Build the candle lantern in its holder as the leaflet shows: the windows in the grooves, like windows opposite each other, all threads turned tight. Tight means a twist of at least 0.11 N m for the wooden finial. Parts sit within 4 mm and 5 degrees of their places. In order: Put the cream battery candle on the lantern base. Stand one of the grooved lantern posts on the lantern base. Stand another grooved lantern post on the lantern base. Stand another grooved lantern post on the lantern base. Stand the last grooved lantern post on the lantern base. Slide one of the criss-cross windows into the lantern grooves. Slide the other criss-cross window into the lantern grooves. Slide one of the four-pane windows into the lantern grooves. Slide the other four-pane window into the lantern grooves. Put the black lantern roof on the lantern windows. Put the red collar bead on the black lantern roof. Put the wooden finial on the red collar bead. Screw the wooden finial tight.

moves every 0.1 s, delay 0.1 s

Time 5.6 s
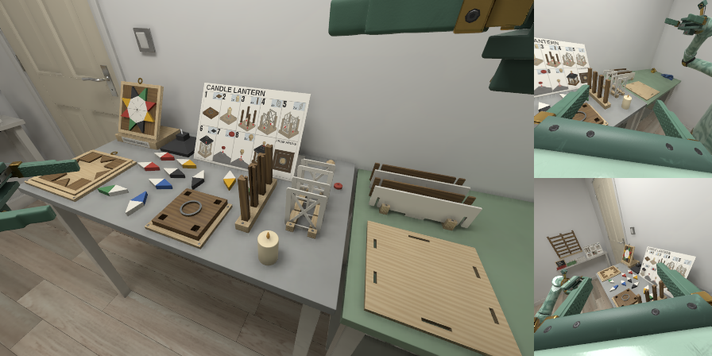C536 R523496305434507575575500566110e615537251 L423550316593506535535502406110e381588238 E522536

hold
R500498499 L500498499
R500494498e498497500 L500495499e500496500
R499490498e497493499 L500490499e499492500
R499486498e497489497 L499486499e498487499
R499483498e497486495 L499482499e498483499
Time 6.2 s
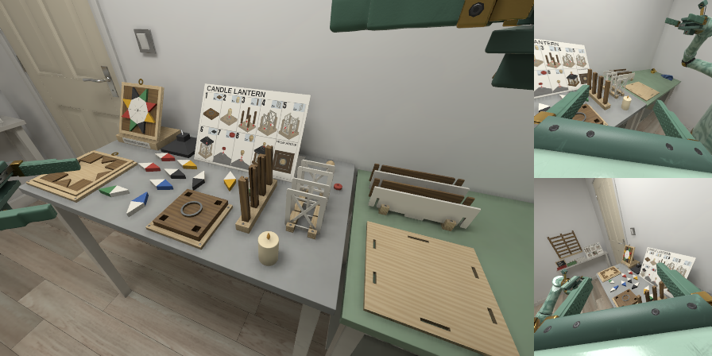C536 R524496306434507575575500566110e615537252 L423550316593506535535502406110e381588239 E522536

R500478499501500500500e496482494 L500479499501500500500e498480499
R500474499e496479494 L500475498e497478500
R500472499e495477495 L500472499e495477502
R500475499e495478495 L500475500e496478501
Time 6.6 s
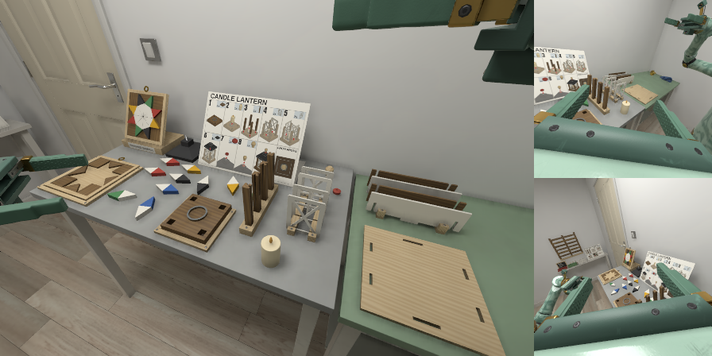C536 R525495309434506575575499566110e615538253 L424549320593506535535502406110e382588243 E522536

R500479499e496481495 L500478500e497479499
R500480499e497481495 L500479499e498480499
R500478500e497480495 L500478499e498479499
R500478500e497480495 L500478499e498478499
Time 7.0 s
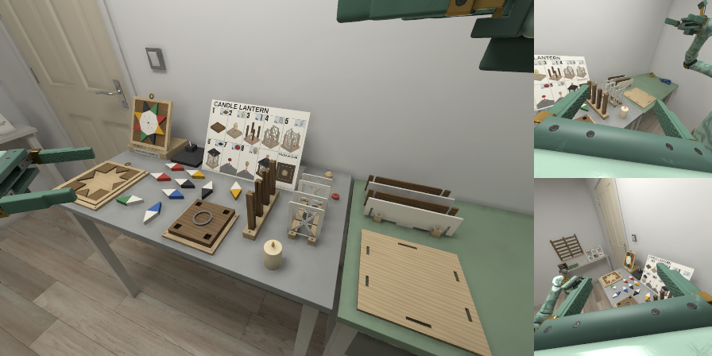C536 R526494312434506575575499566110e615538255 L426548324593506535535502406110e382588247 E522536

R500478500e497479495 L500478500e497478499
R500481499e498481495 L500481500e498480499
R500480500e497481495 L500480500e498480499
R500480500e497481495 L499479500e498479499
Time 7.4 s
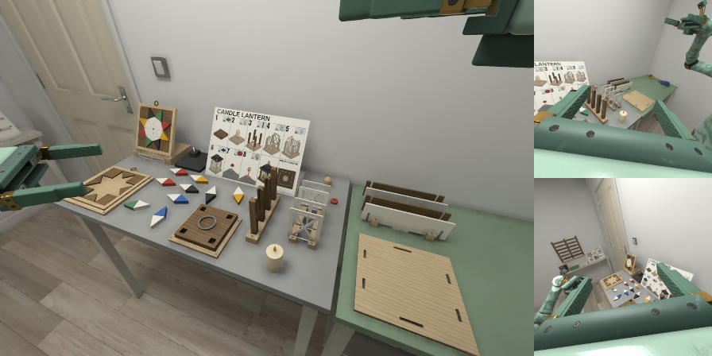C536 R528494316434506575575499566110e615539256 L427548327593506535535502406110e382588250 E522536

R500480499e497481495 L499479500e498479499
R501479500e497480496 L500479499e498479499
R501479500e497480496 L501479499e498479499
R500480500e498480496 L500480500e498479499
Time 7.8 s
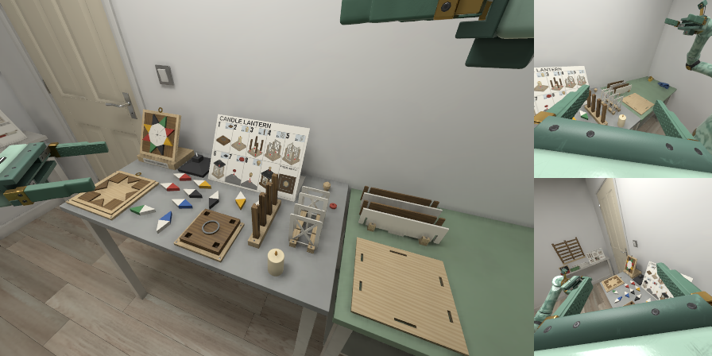C536 R529494319434506575575499566110e615540257 L428549330593506535535502406110e382588253 E522536

R500479500e497480496 L500479500e498479500
R500480500e497480497 L500479500e499479499
R500479500e498480496 L500479500e499478499
R500478500e498478497 L500478500e498477499
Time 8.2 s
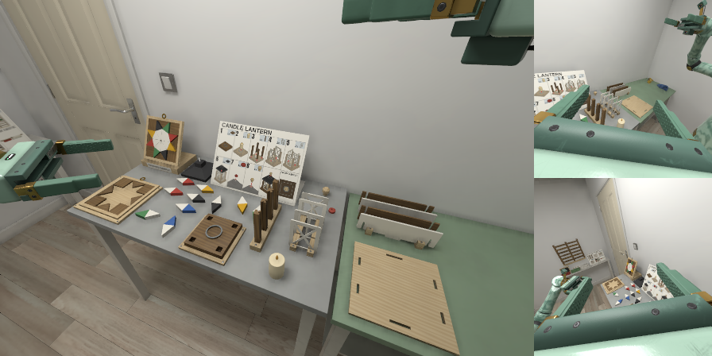C536 R530495322434506575575499566110e615540258 L429549332593506535535502406110e383588255 E522536

R500478499e498479497 L500478500e498478499
R501479500e498480497 L500479500e499479499
R501479500e498480497 L500479500e499478499
R500479500e498479497 L500478499e499478499
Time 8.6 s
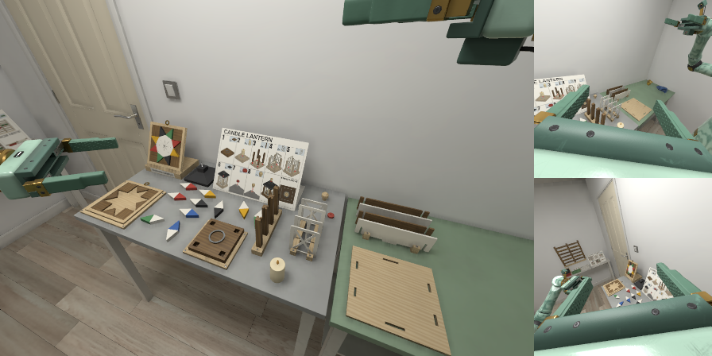C536 R531495324434506575575499566110e615541259 L430549335593506535535502406110e383588257 E522536

R500479500499500500500e498479498 L500479499e499478499
R500478500e498479498 L500479500499500500500e498478500
R500479500e498480498 L500479500e498478500
R500483500e499483497 L501482500e500480498
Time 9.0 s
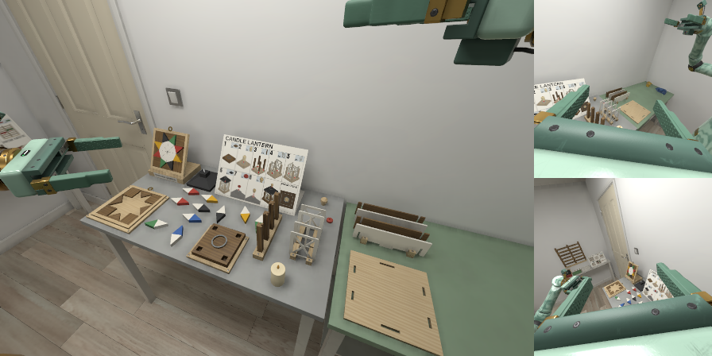C536 R532495326434507575575500566110e615541259 L431549337593506535535502406110e383587258 E522536

R501487500e500486497 L501487500e501482497
R501491500e500491498 L500491500e500488497
Re499496500
hold
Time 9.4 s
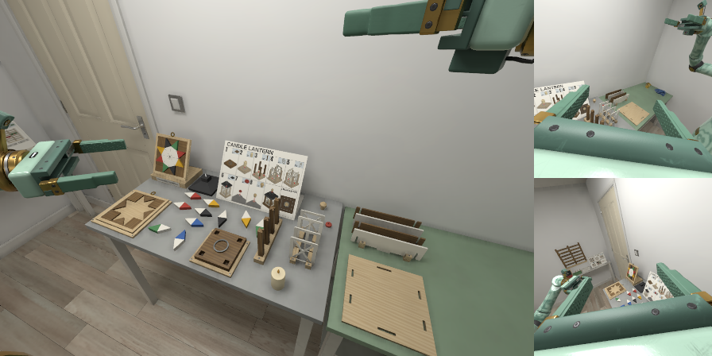C536 R532497327434507575575500566110e615543260 L432551338593506535535502406110e383588259 E522536

hold
hold
hold
B500500501
B502502507
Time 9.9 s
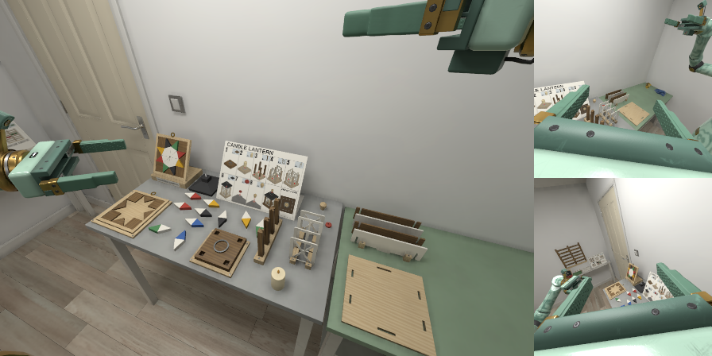C536 R532498327434507575575500566110e615543260 L432551338593506535535501406110e383588259 E522536

B506504518
B509507530
B512510541
B515513551
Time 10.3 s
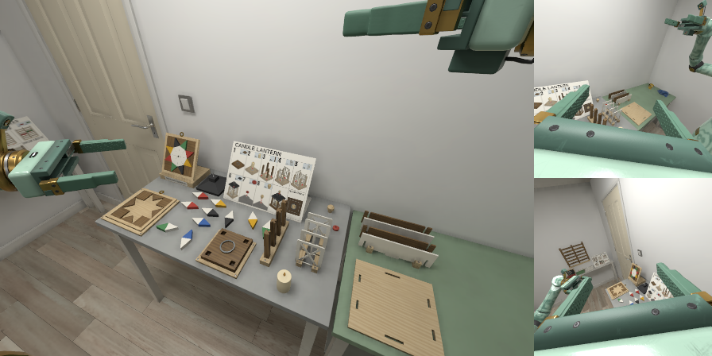C536 R532497327434507575575500566110e614543260 L432551338593506535535502406110e383588259 E522536

B517514559
B519516567
B521518573
B523520577
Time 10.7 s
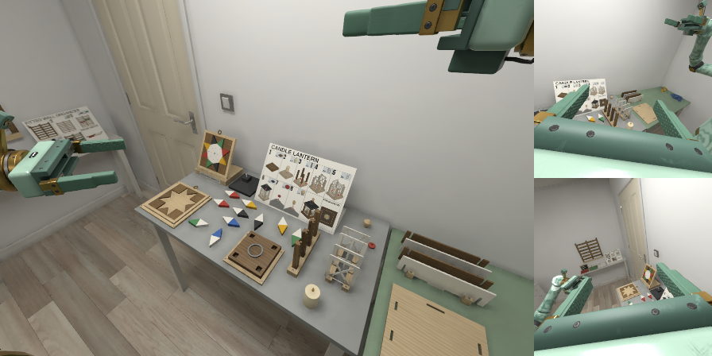C536 R532497327434507575575500566110e614543260 L432551338593506535535501406110e383588259 E522536

B524520580
B523520580
B523520579
B522519577
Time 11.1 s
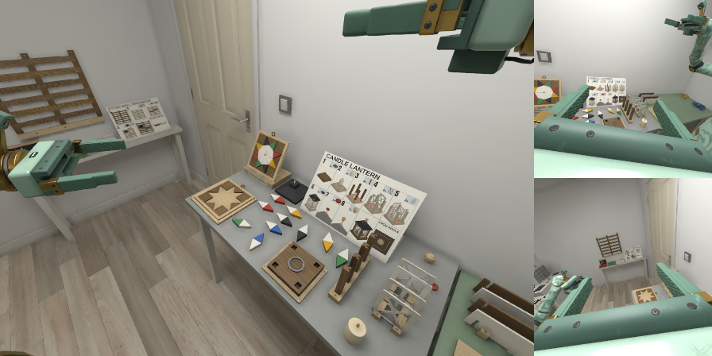C536 R532498327434507575575500566110e614543259 L432551338593506535535501406110e383588258 E522536

B521518572
B519516565
B517514557
B514512548
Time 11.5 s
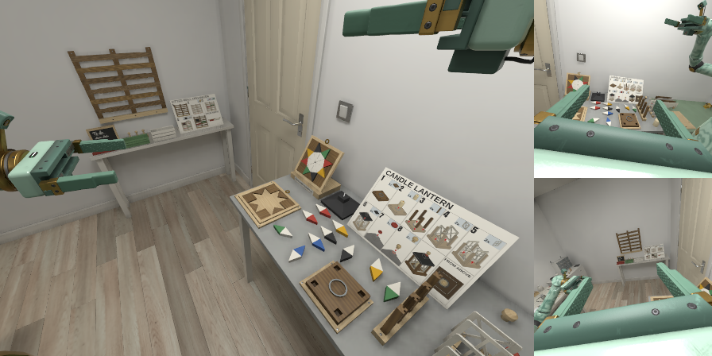C536 R532498327434507575575500566110e615543259 L432551338593506535535501406110e383588258 E522536

B511510538
B508507527
B505503515
hold
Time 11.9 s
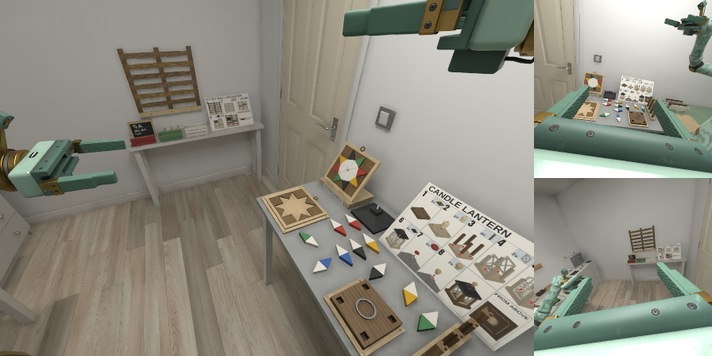C536 R532497327434507575575500566110e615543259 L432551338593506535535501406110e384588258 E522536

hold
hold
hold
hold
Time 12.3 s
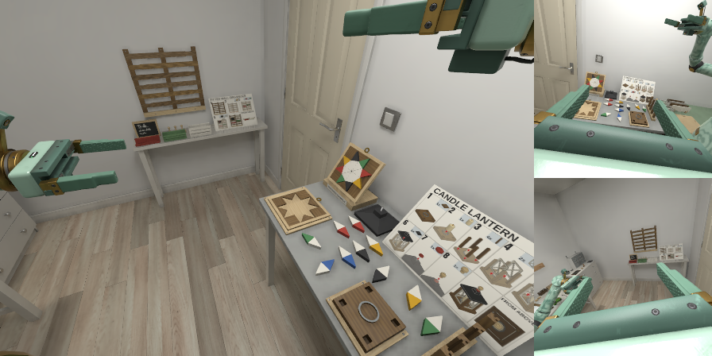C536 R532497327434507575575500566110e614543260 L432551338593506535535501406110e383588259 E522536

hold
hold
hold
hold
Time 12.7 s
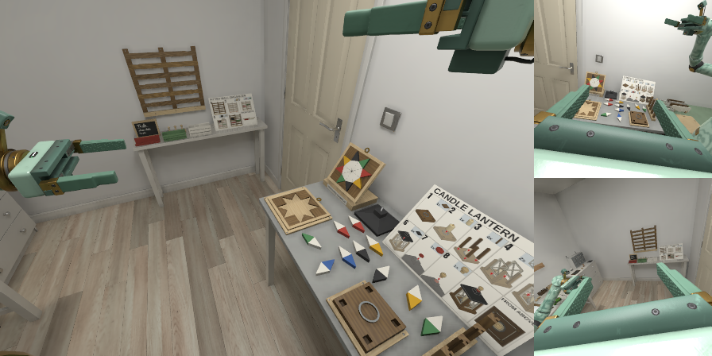C536 R532497327434507575575500566110e614543260 L432551338593506535535501406110e383588259 E522536

hold
E494501
E474506
E442513
E408520
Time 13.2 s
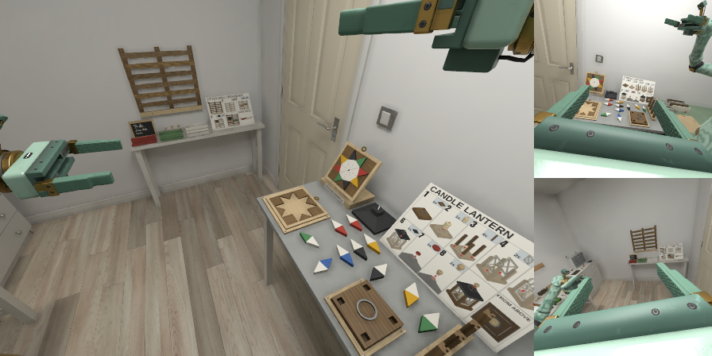C536 R530497328432507573573500568110e614543263 L428551336592506538538501407110e382588255 E520536

E379526
E362530
E357531
E367529
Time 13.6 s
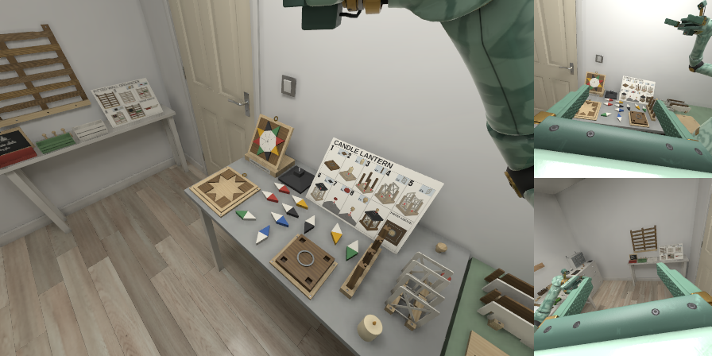C542 R483495332407507536536500593110e587541310 L388549295567506574574501433110e382585202 E495542

E391523
E425516
hold
hold
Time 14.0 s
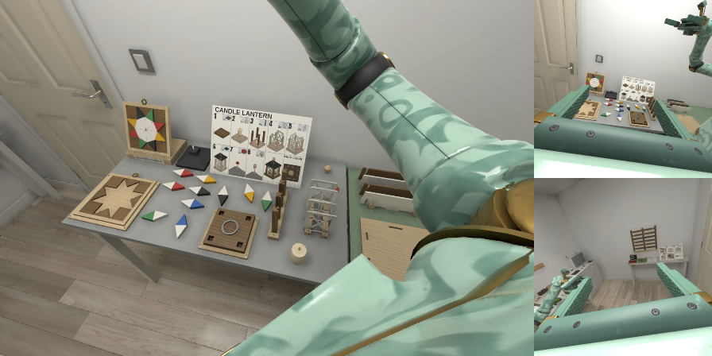C548 R435493312401507487487500599110e537538343 L370547234522506597597501477110e409583150 E466548

hold
hold
hold
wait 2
L505506510499502501500
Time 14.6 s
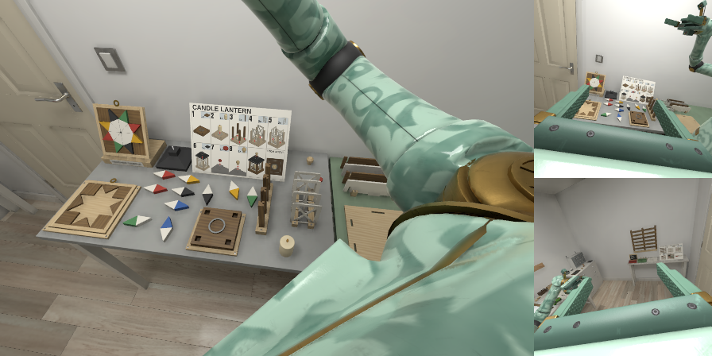C549 R430493308402507481480500598110e530538345 L370546226516506598599501483110e414583145 E462549

L510513522497505502500
L514519533496508503500
L517523539495510504500
L518526542494510504500
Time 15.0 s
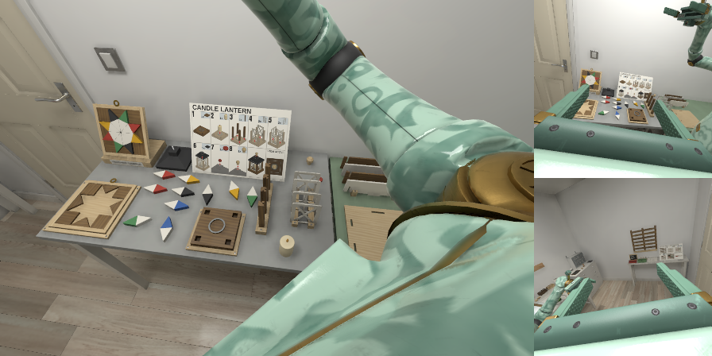C549 R430493308402507481480500598110e530538345 L373551235523510597597503477110e412583146 E462549

L518527543494510504500
L519527543495511504500
L519527542495511504500
L518527542494510504500
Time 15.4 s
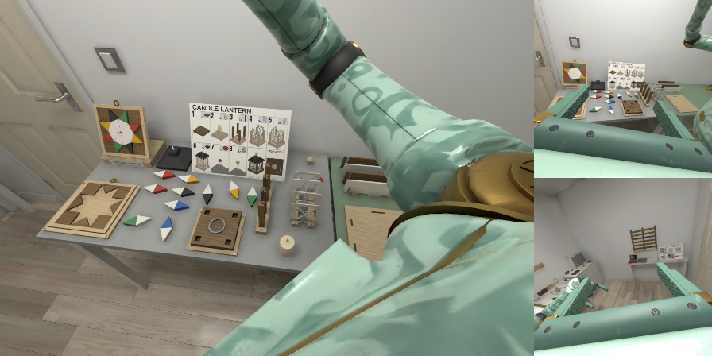C549 R430493308402507481481500598110e530538345 L381563253537519591592506461110e403580152 E462549

L517527543494510504500e477497531
L517526543494510504500e480502538
L518526543494510504500e483505542
L518527543494510504500e486506545
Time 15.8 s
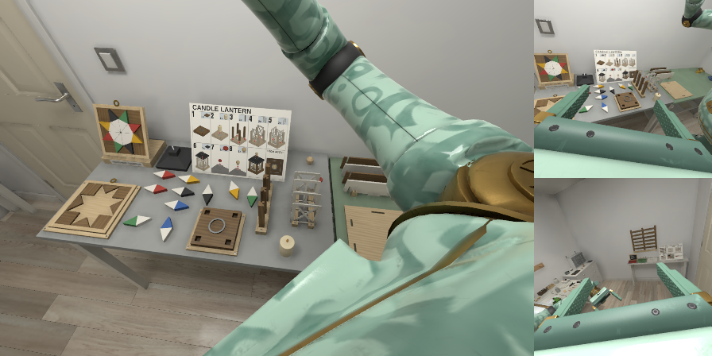C549 R430493308402507481481500598110e530538345 L389575272550529582584507446110e393578165 E462549

L517527543494510504500e490507548
L517526543494510505500
L517526543494510505500
L517527543495510504500
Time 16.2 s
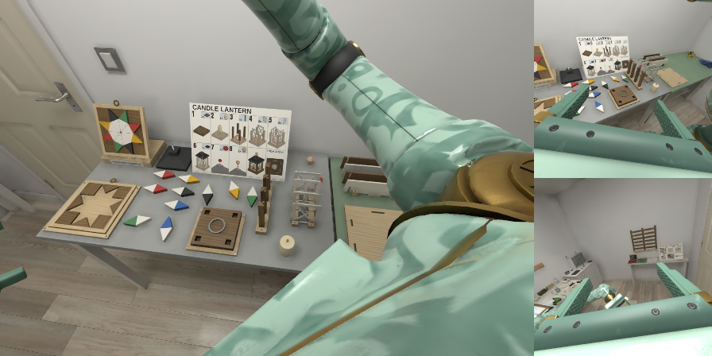C549 R430493308402507481481500598110e530538345 L397586290560539570574506433110e389581185 E462549

L517527543495510504500
L517526543494510505500
L517526543494510505500
L517525541494509504500
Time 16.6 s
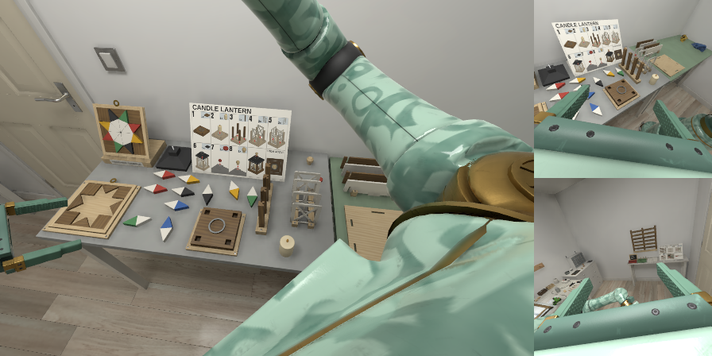C549 R430493308402507481481500598110e530538345 L404598308568547557562504422110e389580209 E462549

L515523538495509504500
L513520533496508504500
L511517528496506503500
L508517519497504503500
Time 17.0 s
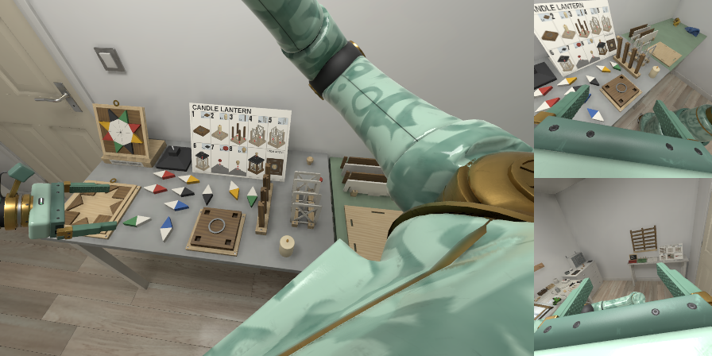C549 R430493308402507481481500598110e530538345 L410608324572554543550501414110e395573232 E462549

L505516510
L502510504500501501500
hold
hold
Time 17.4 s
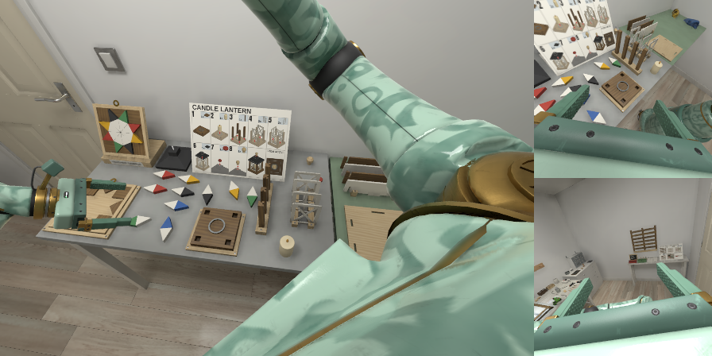C549 R430493308402507481480500598110e530538345 L413614329573557538547500412110e401570243 E462549

L500500500
hold
hold
R500500499
R499502497500498501500
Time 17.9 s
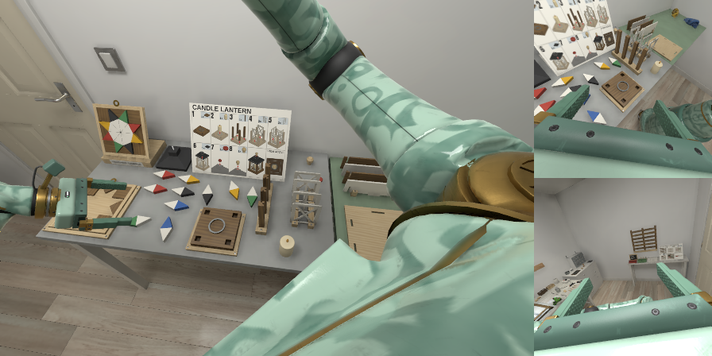C549 R430493308402507481480500598110e530538345 L413614330573557538547500412110e401570243 E462549

R498505495499495503500
R497507493498493505500
R497509492497492507500
R497510492496491509500e499527496
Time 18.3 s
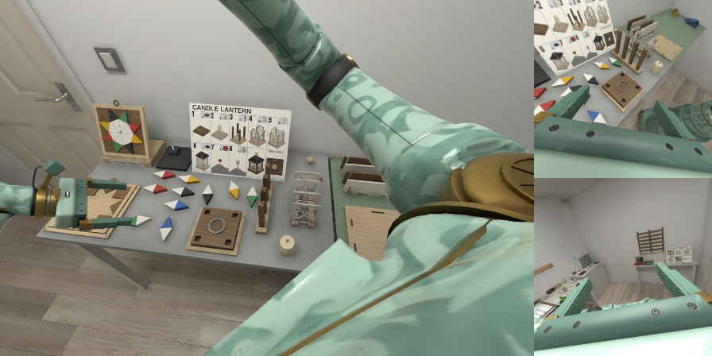C549 R429495306404502473473500596110e529543344 L412614330573557538547500412110e401570243 E462549

R498511492495491511500e500531494
R500511495493492513500e500537491
R502510499490493516500e501543487
R503510505487496518500e503547483
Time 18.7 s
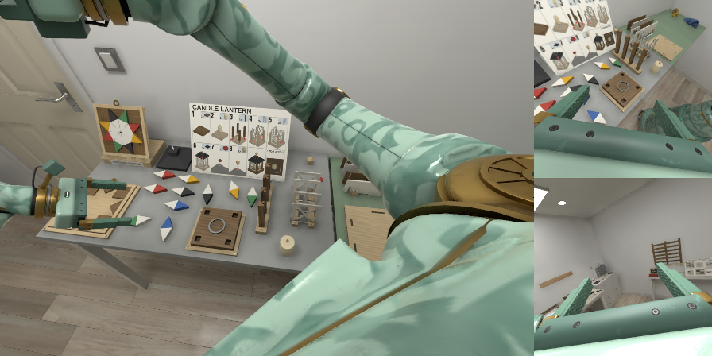C549 R428500304409483462461503592110e529556342 L412614330573557538547500412110e401570243 E462549

R505512514484500520500e506550479
R508516523482505520500e509552474
R510521535480511519500e512552469
R513530545477517517500e515550463
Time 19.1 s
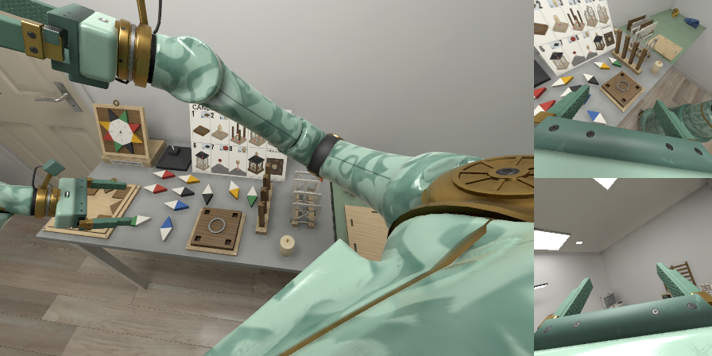C549 R431506311418451472461513591110e531577333 L413614330573557538547500412110e401570243 E462549

R516542553475523514500e518549458
R521556557474528509500
R525573561473532502500
R532587558473535495500
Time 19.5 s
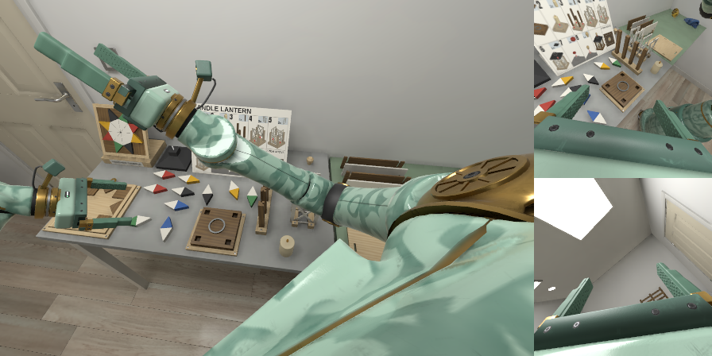C549 R438526334426436521489542590110e539597317 L412614330573557538547500412110e401570243 E462549

R539600550473536489500
R546610538473535482500
R553615523473533477500e528517444
R559616509474530472500e528510446
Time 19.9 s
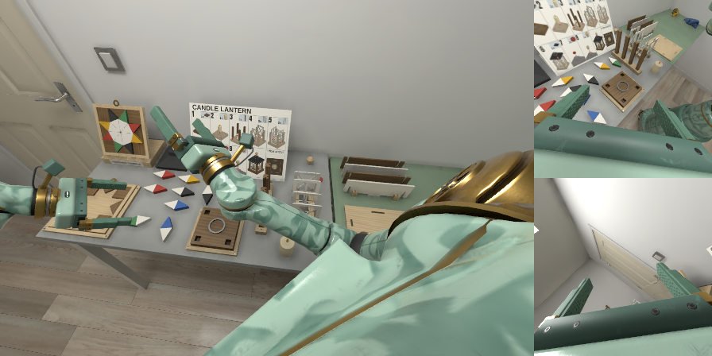C549 R456570354442468575540568561110e551610294 L412614330573557538547500412110e401570243 E462549

R563612495474526469500e526505447
R567604482475522468500e524501450
R567592471476518468500e522497454
R564578465478515469500e519494458
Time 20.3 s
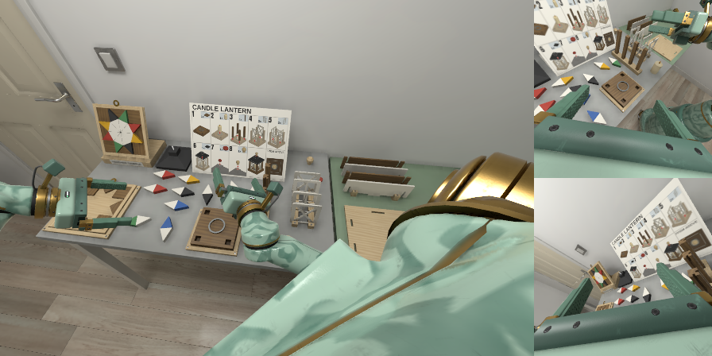C549 R483616350470520593583554515110e564612272 L412614330573557538547500412110e401569243 E462549

R560565462480511471500e516492463
R553552462481508475500e514492469
R546540465484506479500e511492474
R537529471487504483500e508493480
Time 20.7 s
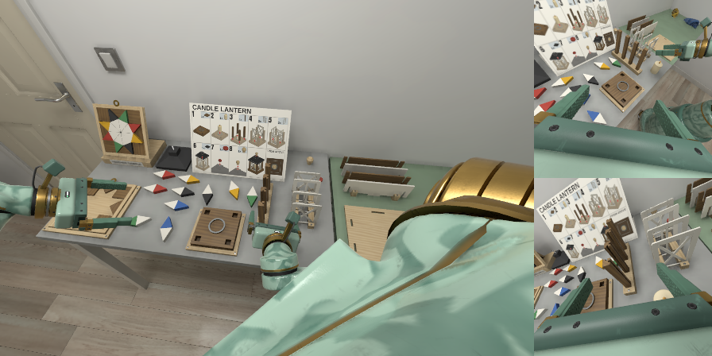C549 R507642335498552585598518492110e573609257 L412614330573557538547500412110e401570243 E462549

R527520478490503487500e505495485
R516511486494502492500
R506504494
R501501499
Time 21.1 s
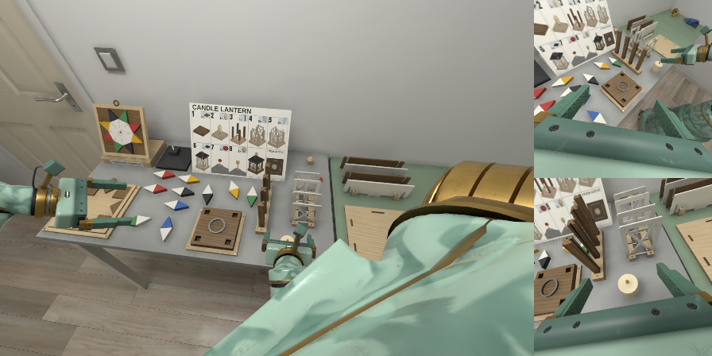C549 R517650326510561578599500487110e576606250 L412614330573557538547500412110e401570243 E462549

hold
R500499500
R500499500500500500470
R500507500
R500517500499500500500
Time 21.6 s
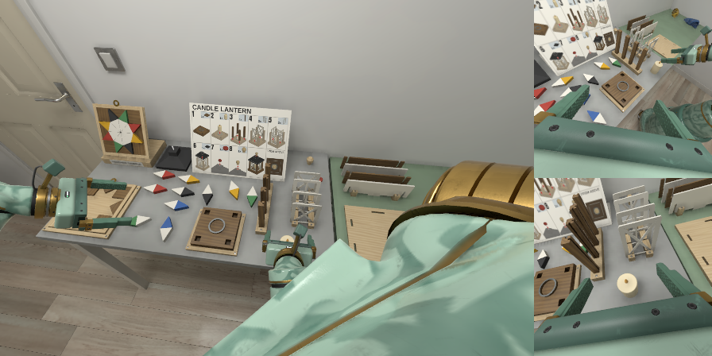C549 R517650326510561578599500487095e576606250 L412614330573557538547500412110e401570243 E462549

R500522500
R500521500
R500514499
hold
